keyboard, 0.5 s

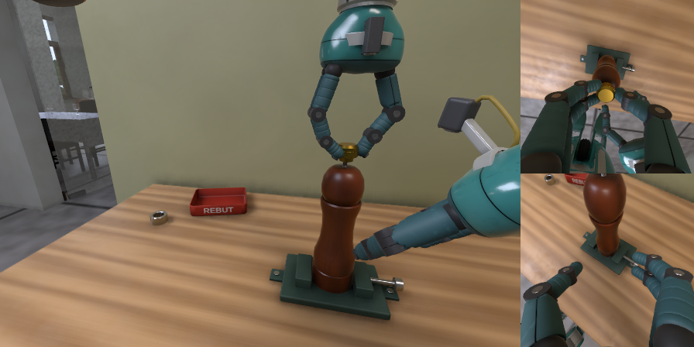R 148 152 222, -28 75 60, 90 0 43, 71, tips 0 -45 146, 12 43 147, -12 43 147. L 114 67 304, 0 100 -1, 100 0 -8, 16, tips 0 17 145, 12 -16 146, -12 -17 147. Base. Head 20 19. Camera 294, 0 33 94, 100 0 0

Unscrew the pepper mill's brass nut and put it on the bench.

R> x17 thumb 0 7 0 index 0 -6 0 middle 0 -6 0 L> a20 r23 w7 e7 x15 thumb 0 1 1 middle 0 0 1
